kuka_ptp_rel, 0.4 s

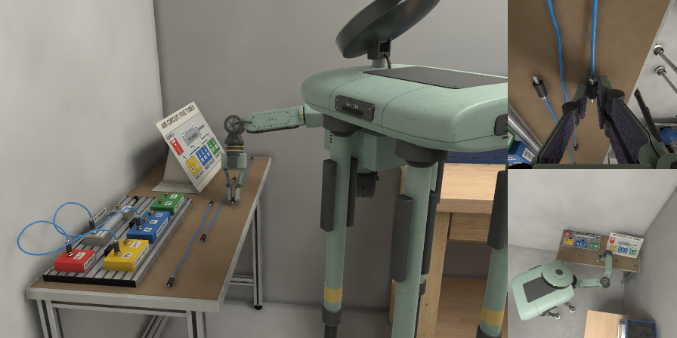R joints 34 105 -97 96 -55 82 89, 675 170 836, -29 18 -94, -53 -85 0, 13. Torso joints 601. Base. Camera -723 735 1462, 86 -40 -33, -43 -90 -2

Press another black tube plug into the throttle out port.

PTP_REL {A1 3.89, A2 3.58, A3 5.53, A4 7.29, A5 -3.76, A6 -3.71, A7 -4.27}
GRIP(0.0)
